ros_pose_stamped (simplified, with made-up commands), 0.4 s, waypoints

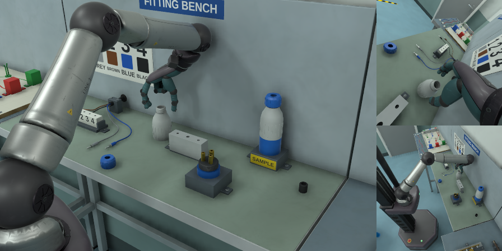R 553 334 105, -1 0 -100, -52 86 0, 69, tips 15 5 124, 24 89 125, 7 89 125, -10 40 66, -21 39 59. Base. Camera -33 -617 604, 52 72 -45, 80 -60 -3
pose: {position: {x: 0.5530, y: 0.3338, z: 0.1053}, orientation: {x: 0.269, y: -0.963, z: 0.000, w: 0.003}}
gripper: {position: 0.0692}
thumb: {thumb_x: 0.0149, thumb_y: 0.0048, thumb_z: 0.1244}
index: {index_x: 0.0237, index_y: 0.0891, index_z: 0.1254}
middle: {middle_x: 0.0067, middle_y: 0.0890, middle_z: 0.1254}
ring: {ring_x: -0.0097, ring_y: 0.0399, ring_z: 0.0659}
little: {little_x: -0.0214, little_y: 0.0391, little_z: 0.0594}
base: {forward: 0.0000, left: 0.0000, turn_left: 0.000}

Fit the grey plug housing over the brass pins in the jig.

pose: {position: {x: 0.5528, y: 0.3341, z: 0.0586}, orientation: {x: 0.269, y: -0.963, z: 0.000, w: 0.000}}
gripper: {position: 0.0527}
thumb: {thumb_x: 0.0150, thumb_y: 0.0130, thumb_z: 0.1244}
index: {index_x: 0.0236, index_y: 0.0799, index_z: 0.1254}
middle: {middle_x: 0.0066, middle_y: 0.0799, middle_z: 0.1254}
ring: {ring_x: -0.0097, ring_y: 0.0398, ring_z: 0.0659}
little: {little_x: -0.0213, little_y: 0.0392, little_z: 0.0594}
